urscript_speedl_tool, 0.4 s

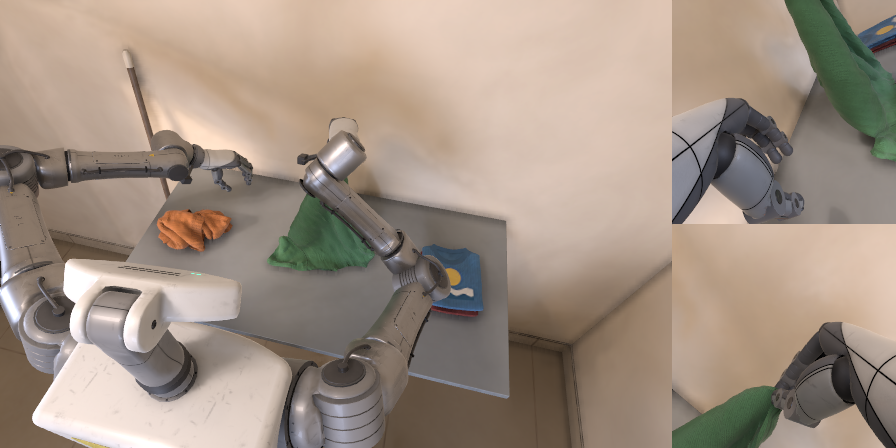R 14 704 791, 2 92 38, 5 -38 92, 0, tips 19 50 131, 19 62 136, 6 58 135, -11 55 132. L -285 898 854, 18 98 8, -88 19 -42, 43, tips 14 -21 134, 25 -81 135, 7 -81 136, -11 -81 132. Base. Camera 1104, 1 79 62, 100 -1 0

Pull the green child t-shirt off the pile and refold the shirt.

speedl(in_tool([-0.007, 0.012, -0.101, -0.16, 0.00, 0.00]), a=5) # right
rq_move(255) # right
set_thumb([0.000, 0.000, 0.000]) # right
set_index([0.000, 0.000, 0.000]) # right
set_middle([0.000, 0.000, 0.000]) # right
set_ring([0.000, 0.000, 0.000]) # right
speedl(in_tool([-0.040, 0.021, -0.055, 0.32, 0.13, 0.45]), a=5) # left
rq_move(135) # left
set_thumb([-0.001, 0.008, 0.000]) # left
set_index([0.000, -0.005, 0.000]) # left
set_middle([0.000, -0.006, 0.000]) # left
set_ring([0.000, -0.006, 0.000]) # left
set_base([0.000, 0.000, 0.000])
